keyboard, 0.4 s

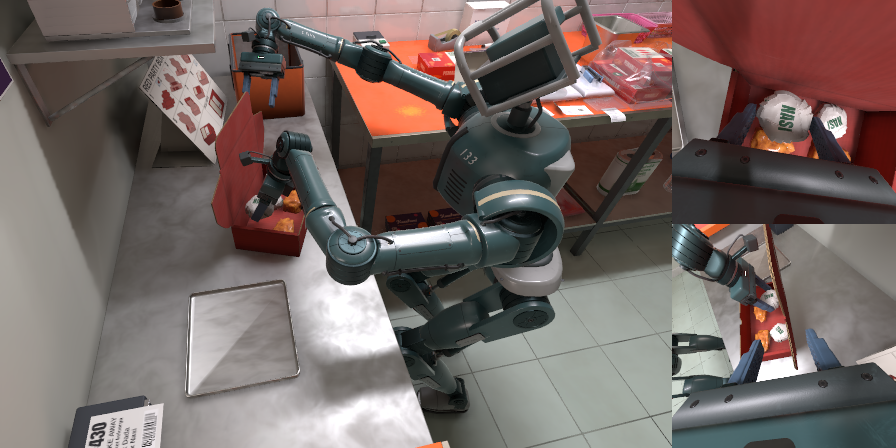R -186 536 977, -9 68 -73, -99 2 14, 59. L -167 697 752, -44 90 6, 14 1 99, 75. Base. Camera 1588, 2 71 70, 100 -3 0

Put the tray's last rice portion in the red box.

L> a6 f52 w5 x3
